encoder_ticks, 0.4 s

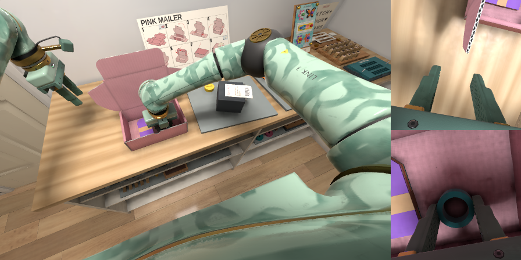R joints 94 9 -114 83 100 -74 98, 507 -19 17, 16 0 -99, 4 -100 1, 42. L joints 75 23 -42 67 116 -143 -2, 600 220 181, 0 -14 -99, -100 -4 1, 40. Torso joints 321. Base. Camera 139 -24 523, 51 -18 -84, -34 -94 0
3115,2148,747,2992,3182,1205,3161,42,2900,2315,1576,2814,3371,423,2020,40,321,0,0,2048

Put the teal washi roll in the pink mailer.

3114,2148,747,2993,3181,1206,3161,59,2900,2315,1576,2814,3371,423,2020,40,321,0,0,2048
